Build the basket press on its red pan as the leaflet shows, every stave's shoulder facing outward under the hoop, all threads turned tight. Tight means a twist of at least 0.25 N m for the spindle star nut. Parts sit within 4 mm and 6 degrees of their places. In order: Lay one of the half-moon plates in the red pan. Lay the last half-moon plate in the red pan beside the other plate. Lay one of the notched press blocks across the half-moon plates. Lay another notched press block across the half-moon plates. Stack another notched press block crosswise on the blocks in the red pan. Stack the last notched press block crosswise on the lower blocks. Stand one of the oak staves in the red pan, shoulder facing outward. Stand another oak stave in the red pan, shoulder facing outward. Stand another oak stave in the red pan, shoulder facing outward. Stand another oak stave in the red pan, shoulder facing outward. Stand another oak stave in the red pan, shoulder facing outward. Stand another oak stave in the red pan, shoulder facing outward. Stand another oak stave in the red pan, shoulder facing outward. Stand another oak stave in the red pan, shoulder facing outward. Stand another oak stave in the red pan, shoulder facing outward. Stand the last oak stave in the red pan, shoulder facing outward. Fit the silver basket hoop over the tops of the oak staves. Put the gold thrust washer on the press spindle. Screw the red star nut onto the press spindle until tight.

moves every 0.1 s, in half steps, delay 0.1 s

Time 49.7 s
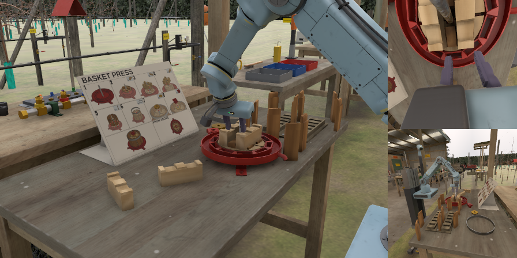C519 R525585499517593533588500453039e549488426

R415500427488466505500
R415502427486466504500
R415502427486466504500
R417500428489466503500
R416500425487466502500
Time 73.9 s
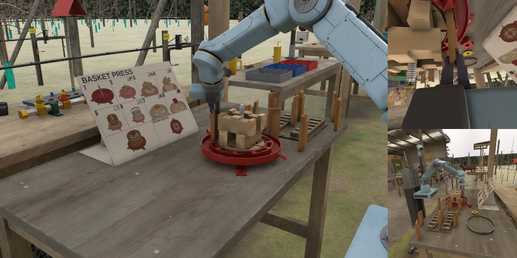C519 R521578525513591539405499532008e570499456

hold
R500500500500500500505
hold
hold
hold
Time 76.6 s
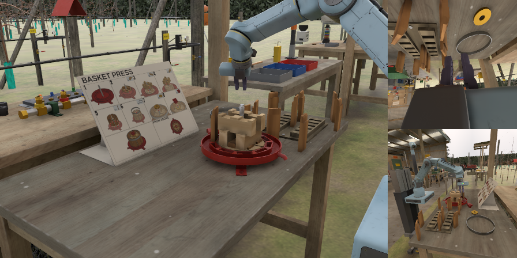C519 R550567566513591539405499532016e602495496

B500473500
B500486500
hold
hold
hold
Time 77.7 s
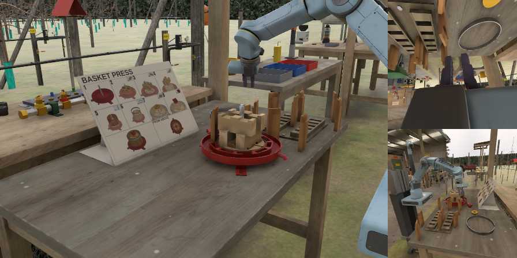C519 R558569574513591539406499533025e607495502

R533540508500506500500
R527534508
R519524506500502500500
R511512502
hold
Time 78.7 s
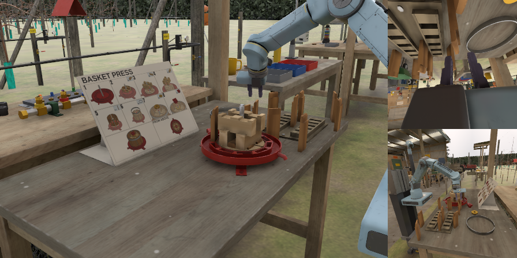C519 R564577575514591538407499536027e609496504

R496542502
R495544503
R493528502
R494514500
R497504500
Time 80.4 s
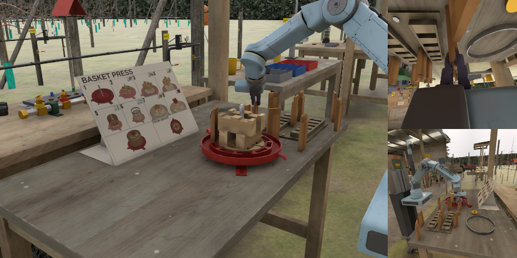C519 R563580576515591538407499537008e607498505

R500400500
R497390497500502500500
R493390493500504500500e506472476
R477400477500510500500
R462416458500520500500
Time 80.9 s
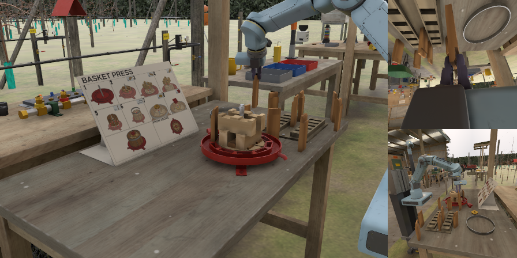C519 R561554575515591538408499539008e609490498

R441442437500528500500
R429472423500532500500
R425492419500534497500
R422500417501536499500
R425508419500536500500
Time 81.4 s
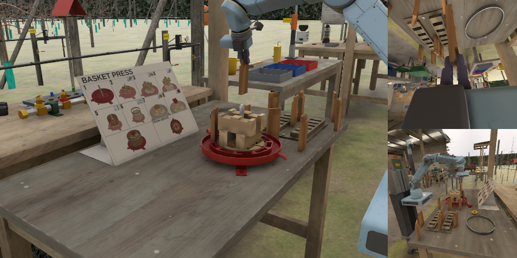C519 R544544556525591532422499563008e593491488

R428518422500536500500
R436546430500530500500
R450574445500522500500e456536498
R473592470500514500500
R489596488
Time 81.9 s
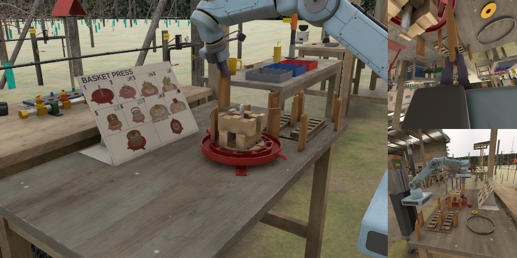C519 R527556539533591525442499581008e579500485

R497580495
R499552499
R501526501
R501508501
hold
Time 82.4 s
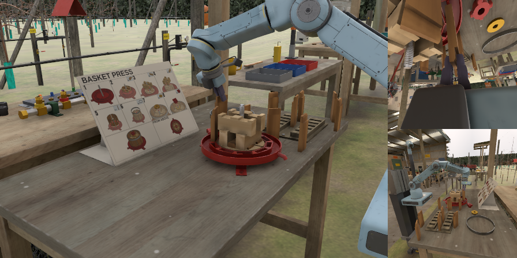C519 R527571538533591524443499582008e578503487

hold
hold
R507506493
R510514485499500499500
R509520490
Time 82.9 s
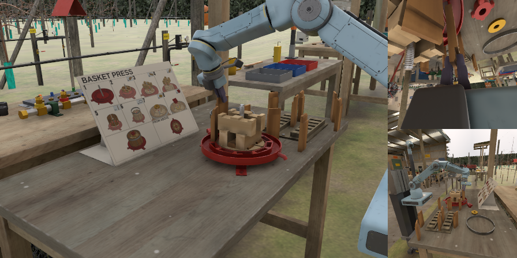C519 R528573536533591524442499582008e579502487

R504524496
R501526499
R499520499
R500512500
hold
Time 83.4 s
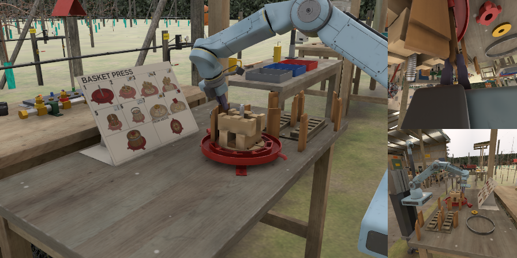C519 R528578536533591524443500582008e579504488

hold
hold
R500502500500500500510
hold
R500500500500500500505
hold
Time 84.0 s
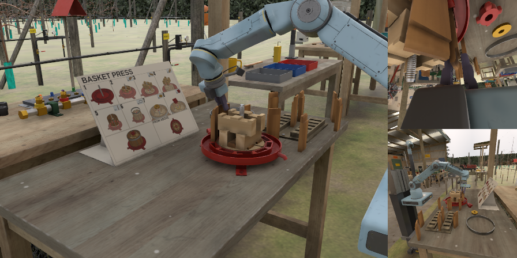C519 R528578536533591524442500582017e579504488

hold
hold
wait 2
R501486499
R504470498
R513460509497498503500
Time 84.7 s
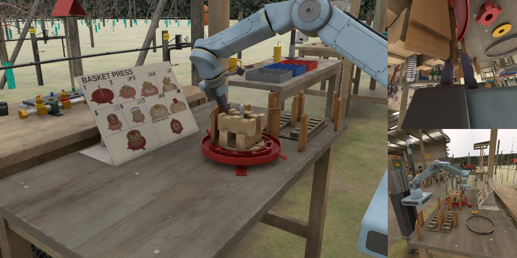C519 R529576536533591524443500582016e580502487

R526464525495496506500
R544476547494494510500
R556492561491490513511e565482542
R564500570488488513500e569488548
R563504567488490513500e566494546
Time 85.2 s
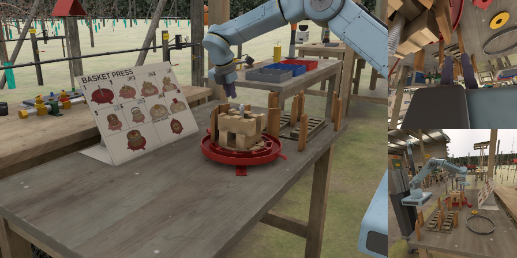C519 R539570546524595520438500578023e593497495

R553514555489492512500
R544528544492492509500
R526536528495494506500
R509534511
R501520501
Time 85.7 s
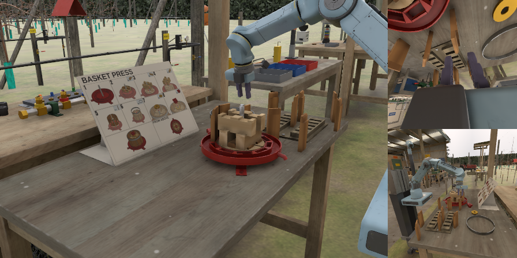C519 R550576558515598514432500574027e602499503

hold
hold
hold
hold
hold
R499522501
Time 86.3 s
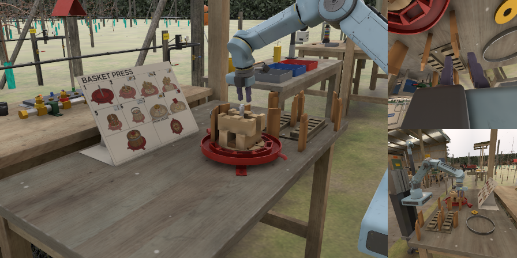C519 R551577558515598514432500574027e602499503

R497542500
R496542502
R496526504
R499514504
R499506501
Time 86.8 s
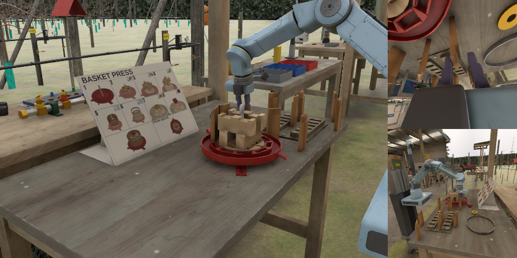C519 R550585558515598514432500574027e600503505

hold
R500500500501498501473
hold
R500498500500500500500
hold
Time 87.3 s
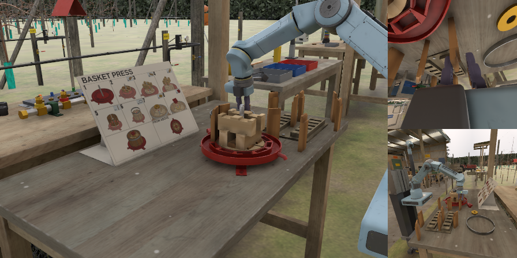C519 R550586559514598515432499573013e600503505

R500500500
hold
hold
hold
R500480500
R500456500500502500500
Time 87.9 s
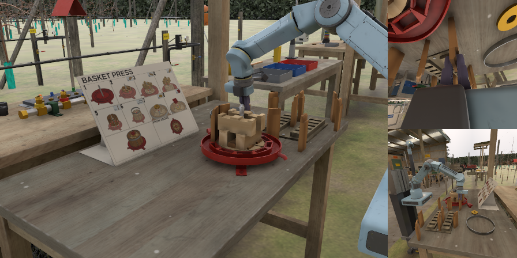C519 R550585558515598514432499573008e601502505

R496432496500506500500
R494424489500514500500
R486434474500532500500
R479454460500550500500
R473478455499558499500
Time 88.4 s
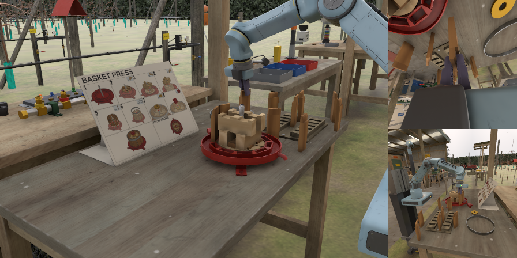C519 R547568555516598512446499584008e599496498

R473492455499560499500
R473502455500560500500e478506489
R476510457500554500500
R486520471500538500500
R491526484500520500500
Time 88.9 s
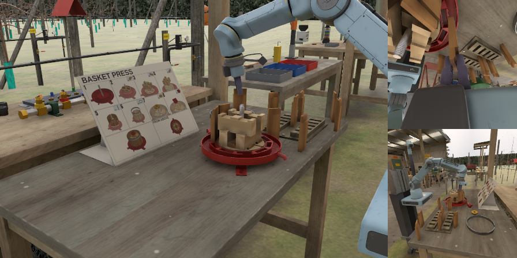C519 R541568543520598501496499600008e593497495

R497520495500508500500
hold
hold
R500498500
hold
hold
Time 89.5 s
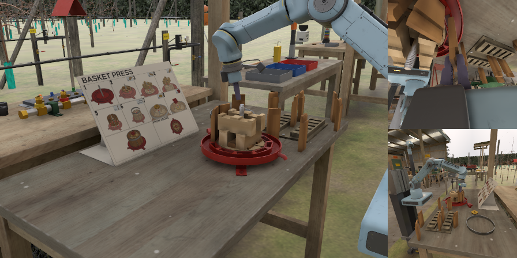C519 R540571542520598500502499600008e592498495

R500506492
R499516483500498500500
R499522486
R500522494
R500522500
R500520500
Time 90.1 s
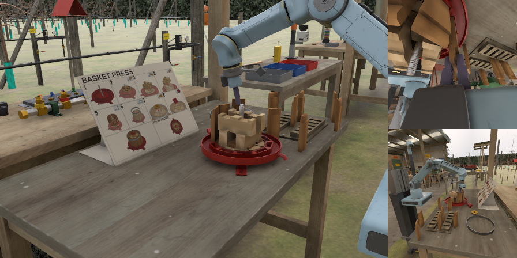C519 R540576539520598500501499600008e592498495

R500512500
R500504500
hold
hold
R500500500499500499510
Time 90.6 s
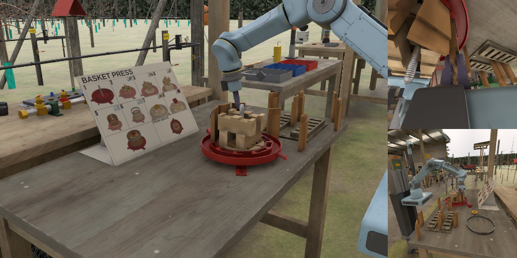C519 R540578539520598500501499600008e591499496

hold
R500500500500500500505
hold
hold
hold
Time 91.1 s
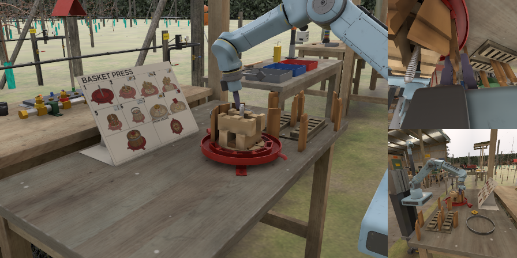C519 R540578539521598500501500600015e591499496

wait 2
R500484497
R502468494500498500500
R519460493500490500500
R541464491500480500500
R566476486500466500500
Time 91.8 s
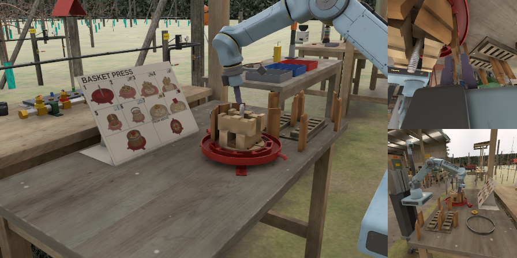C519 R543572538521598501496500600015e596493493

R587490481500456500512
R595500480500452500500
R597500479500452500500
R595500478500452500500
R597500479500452500500e576454472
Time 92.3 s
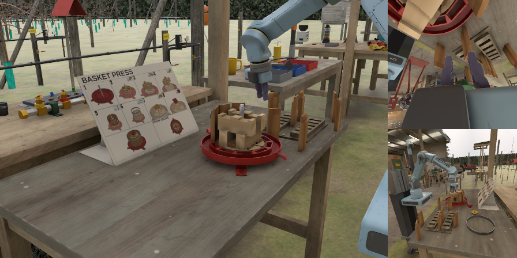C519 R566570533518598510456499590027e615477486

R597500479500450500500
R594502479500452500500
R581514481499458499500
R566526486499466499500
R539534492499480501500
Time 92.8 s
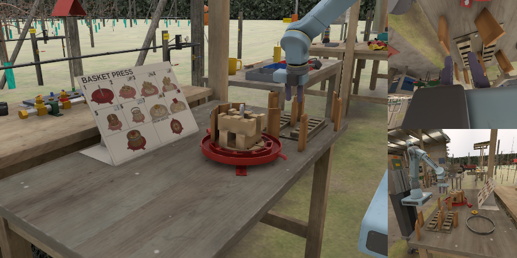C519 R590572527513598516423500563027e631469478

R517534496500492500500
R503522500
hold
hold
hold
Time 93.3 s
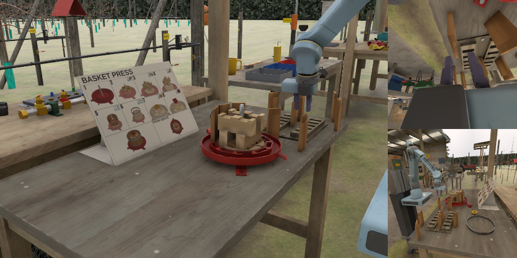C519 R594578526512598517419500558027e631470480

R500500500
hold
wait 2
R500522500499502501500
R501542499
R499542501500502500500
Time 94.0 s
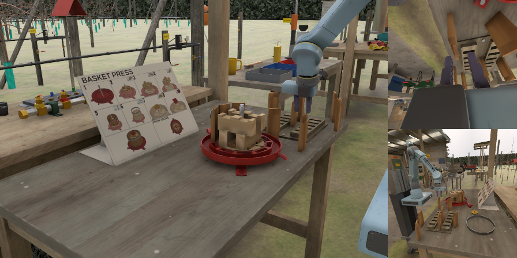C519 R594582526512598516419500559027e629472483

R496528502
R496514502
hold
R500500500
R500500500500500500473
hold
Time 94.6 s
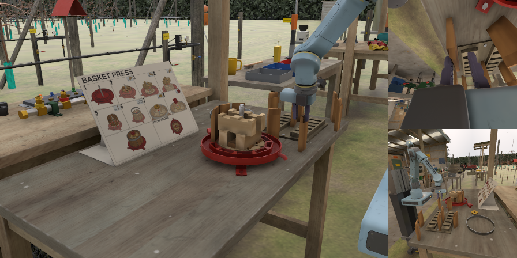C519 R593586526512598517420500559027e627473485

hold
hold
hold
hold
hold
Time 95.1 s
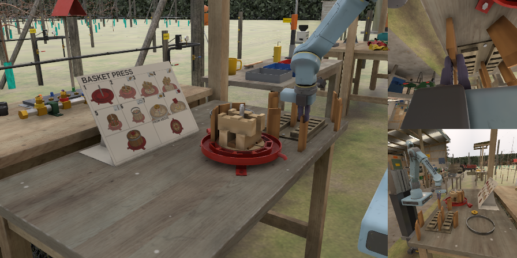C519 R593586526512598517420500559008e627474485

hold
R500476500
R500448500
R500418500
R499400501
R499392499
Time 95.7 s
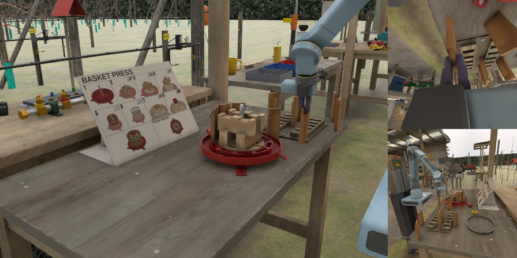C519 R593573527512598517420499559008e632467476

R493392496500504500500
R474402490500518500500
R451412483500534500500
R426440472499550499500
R410468463499560499500
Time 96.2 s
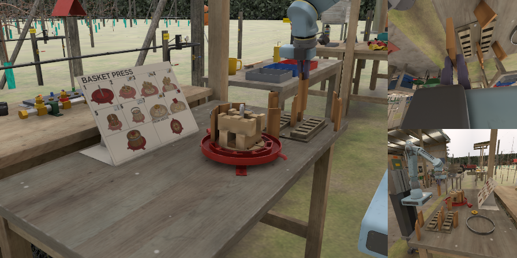C519 R585547523514598515431499573008e630463465

R400490459500566500500e447522533
R400498456500566500500e441528536
R398500458500568500500
R397502456500570500500
R397502456500568500500
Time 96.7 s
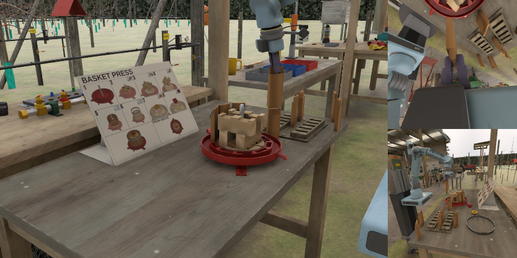C519 R558544512520598503487500599008e614471473

R398502458500566500500
R398508458500568500500
R403520459500566500500
R417548467500556500500
R435576474500542500500
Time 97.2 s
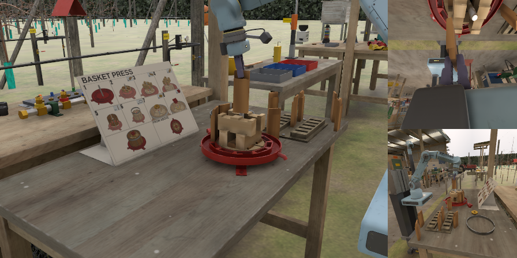C519 R531547501518598491547500588008e594481476

R465592485499524501500
R487594494500510503500e480530525
R500576500
R501552501
R500524500500500500500
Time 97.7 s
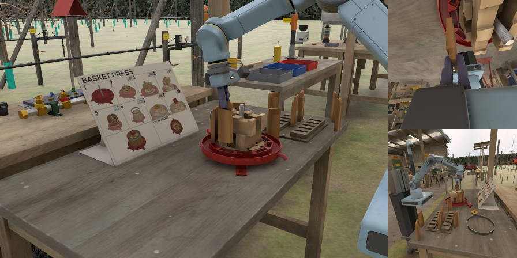C519 R525569499516598488560500580008e588489481

hold
hold
hold
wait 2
R507508507
R511518512
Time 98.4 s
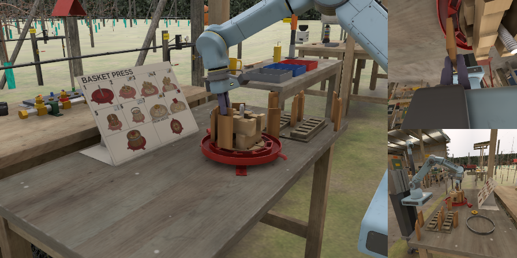C519 R525572499516598488560500580008e588489481

R509524511
R503524503
R501522499
R500520500
R500512500
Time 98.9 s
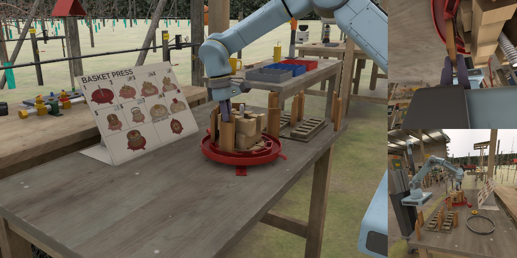C519 R526578500516598488560500580008e587491483

hold
R500502500
hold
R500502500500500500510
hold
R500502500500500500505
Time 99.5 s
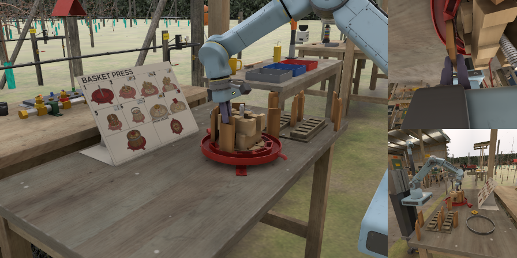C519 R526579500516598488560500580014e587492483

hold
hold
hold
hold
hold
R499482499
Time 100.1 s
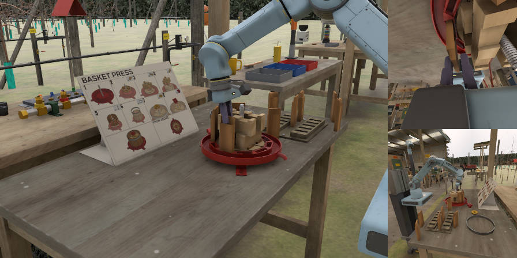C519 R526578500516598488560500580015e587492483

R499460499
R503436503500496500500
R515424513500492500500
R540442539500482500500
R563470564500472500500
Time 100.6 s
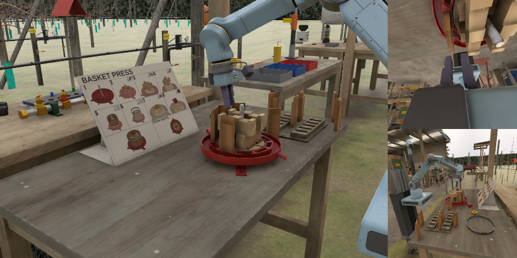C519 R530564504516598489554500584015e592486481

R574490576500466500500
R577498576500464500512
R577500576501466499500e547492528
R577500579501466499500
R578500578500464500500
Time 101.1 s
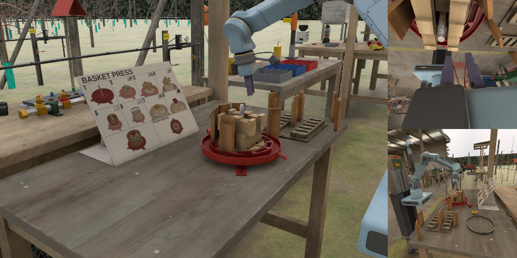C519 R553563527520598496522500598027e605482487

R574500574500464500500
R575508575500466500500
R572520572500468500500
R560544559501474499500
R541564542501480499500
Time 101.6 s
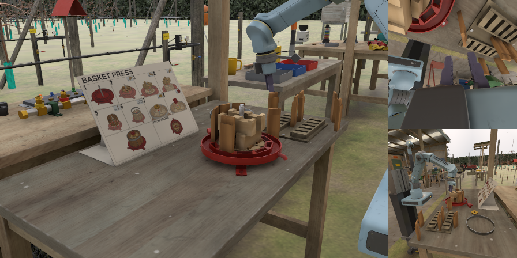C519 R570567543520598502495499600027e615483494

R521562521
R506546508500496500500e504520522
R500524500
hold
hold
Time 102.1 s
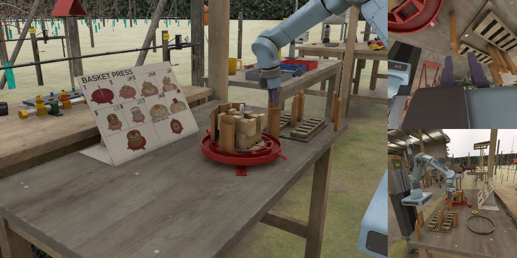C519 R573577546520598503490500599027e616487499

hold
hold
R500522500
R500542500500502500500
R499542504
R499528507
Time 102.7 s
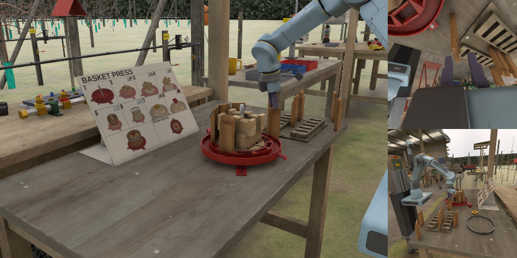C519 R573583546520598502490500600027e615490501

R500514506
hold
hold
R500500500500500500473
hold
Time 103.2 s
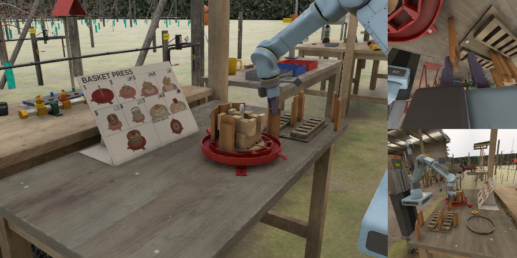C519 R573586547520598502490500600027e614491502

hold
hold
hold
hold
hold
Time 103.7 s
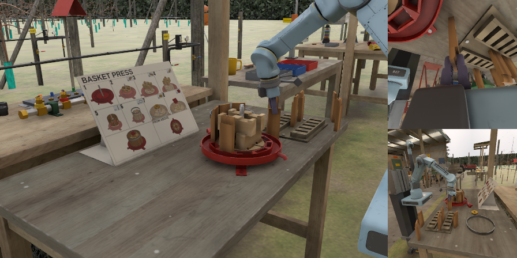C519 R573586547520598502490499600008e614491502

hold
R500480500
R499458499
R496434496500506500500
R488424495500514500500
R472432486500530500500
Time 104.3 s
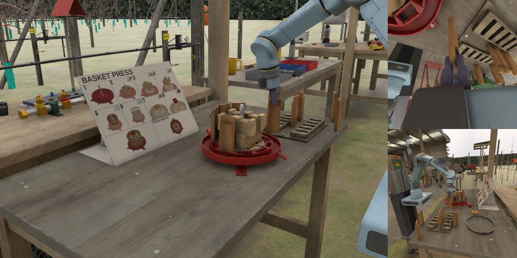C519 R572573546520598502495499600008e615486498

R456454477500546500500
R447476472500556500500
R447492472500560500500
R449502473500560500500
R450508475500554500500
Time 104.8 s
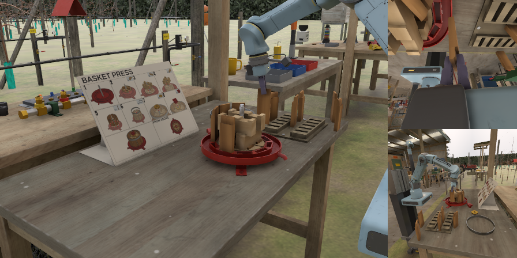C519 R557567539518598491549499587008e607488494

R465520482500536500500e482518508
R481526491500518500500e492516512
R494520498499508501500e496508507
hold
hold
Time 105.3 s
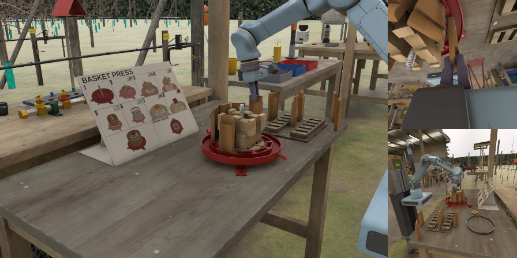C519 R553571537516598488560500580008e604490496

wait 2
R495508493
R491516486499498499500
R492522488
R498524496
R503524500
